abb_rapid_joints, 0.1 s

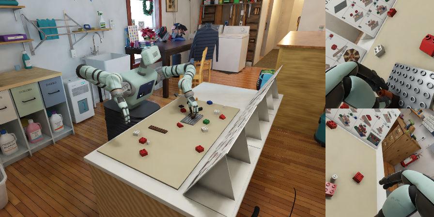R joints 69 141 -51 112 123 -63 54, 448 -532 970, 0 0 -100, 86 -51 0, 81, tips 13 -10 103, 20 89 104, 6 90 105. L joints 127 30 -91 81 97 -73 83, 626 -90 853, 0 5 -100, -93 38 2, 8, tips 12 -28 104, 20 -48 105, 5 -49 105. Torso joints 81. Base. Camera 1165 -1216 1459, -52 75 -41, 83 56 -2
T_ROB_R: MoveAbsJ [69.0,141.5,-50.5,111.6,123.1,-62.6,54.3], vmax, fine, tool0;
T_ROB_R: g_MoveTo 80.6;
T_ROB_R: Set_thumb [12.7,-10.4,103.3];
T_ROB_R: Set_index [19.7,89.0,104.3];
T_ROB_R: Set_middle [5.6,89.6,105.3];
T_ROB_L: MoveAbsJ [127.5,30.3,-91.2,80.5,96.9,-73.0,82.6], vmax, fine, tool0;
T_ROB_L: g_MoveTo 7.6;
T_ROB_L: Set_thumb [12.1,-28.2,103.7];
T_ROB_L: Set_index [19.5,-48.1,104.8];
T_ROB_L: Set_middle [5.2,-48.7,105.3];
Set_torso [81.4];
Set_base [0.0,0.0,0.0];

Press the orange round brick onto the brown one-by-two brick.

T_ROB_R: MoveAbsJ [69.0,141.4,-50.5,111.5,123.2,-62.6,54.3], vmax, fine, tool0;
T_ROB_R: Set_thumb [12.6,-10.3,103.3];
T_ROB_R: Set_index [19.8,89.0,104.3];
T_ROB_R: Set_middle [5.0,89.7,105.3];
T_ROB_L: MoveAbsJ [127.0,30.0,-91.5,80.7,96.1,-72.6,83.1], vmax, fine, tool0;
T_ROB_L: g_MoveTo 0.0;
T_ROB_L: Set_thumb [14.1,-44.0,97.8];
T_ROB_L: Set_index [17.8,-39.3,101.4];
T_ROB_L: Set_middle [4.4,-40.7,100.5];
Set_base [0.0,0.1,0.0];
